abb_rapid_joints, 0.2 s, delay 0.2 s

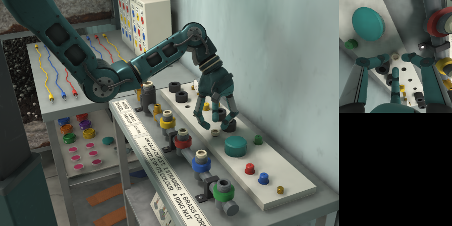R joints 47 22 90 -34 -89 -126, 342 -370 926, 0 0 -100, 30 95 0, 34, tips 0 -25 153, 22 12 152, -22 13 153. Torso joints 766. Base. Camera -560 -566 1468, 82 30 -48, 32 -95 -5
MoveAbsJ [46.9,21.5,89.6,-34.0,-88.8,-125.8], vmax, fine, tool0;
g_MoveTo 33.8;
Set_thumb [0.0,-25.3,152.8];
Set_index [21.6,12.5,152.5];
Set_middle [-21.9,12.7,152.6];
Set_torso [765.7];
Set_base [0.0,0.0,0.0];

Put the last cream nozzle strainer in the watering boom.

MoveAbsJ [46.9,21.4,89.1,-33.9,-88.2,-125.5], vmax, fine, tool0;
g_MoveTo 33.4;
Set_index [21.4,12.8,152.5];
Set_middle [-22.1,12.6,152.7];
Set_base [-0.2,0.0,0.0];
